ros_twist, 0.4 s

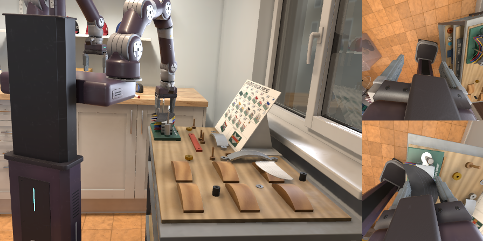R 454 -212 113, 10 8 -99, 70 -72 1, 66. L 393 131 289, 0 0 -100, 0 -100 0, 94. Base. Camera -1035 -738 455, 93 27 -24, 30 -95 6

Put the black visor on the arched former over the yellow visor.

right_twist: {linear: {x: 0.001, y: 0.001, z: -0.001}, angular: {x: 0.00, y: 0.00, z: 0.00}}
right_gripper: {position: 0.081}
left_twist: {linear: {x: 0.000, y: 0.000, z: 0.000}, angular: {x: 0.00, y: 0.00, z: 0.00}}
left_gripper: {position: 0.094}
cmd_vel: {linear: {x: 0.000, y: 0.000}, angular: {z: 0.000}}
